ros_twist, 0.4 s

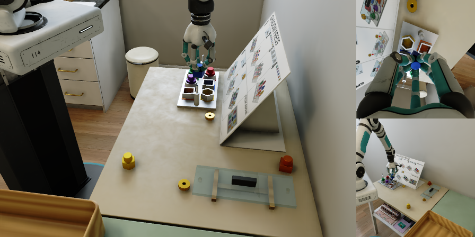R 441 342 916, 0 0 -100, -97 24 0, 18, tips 0 -17 146, 16 -5 146, 10 14 146, -10 14 146, -16 -5 146. Base. Camera 834 -488 1418, -39 68 -62, 87 49 -1

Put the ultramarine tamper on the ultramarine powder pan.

twist: {linear: {x: 0.025, y: 0.140, z: -0.081}, angular: {x: -0.02, y: 0.00, z: 0.42}}
gripper: {position: 0.004}
thumb: {thumb_x: 0.000, thumb_y: 0.000, thumb_z: 0.000}
index: {index_x: 0.000, index_y: 0.000, index_z: 0.000}
middle: {middle_x: 0.000, middle_y: 0.000, middle_z: 0.000}
ring: {ring_x: 0.000, ring_y: 0.000, ring_z: 0.000}
little: {little_x: 0.000, little_y: 0.000, little_z: 0.000}
cmd_vel: {linear: {x: 0.000, y: 0.000}, angular: {z: 0.000}}
